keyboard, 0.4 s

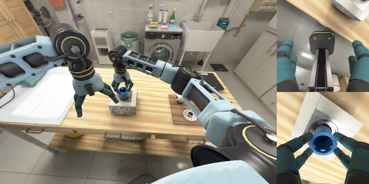R -89 446 446, -1 100 0, -89 0 -46, 38, tips 19 -27 130, 19 28 130, -19 30 131, -19 -29 131. L -152 316 243, 0 100 0, 89 0 46, 112, tips 19 66 131, 19 -66 131, -19 -66 131, -19 66 131. Base. Camera 592, 0 72 69, 100 0 0

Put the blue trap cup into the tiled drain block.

R> d1 f24 x15
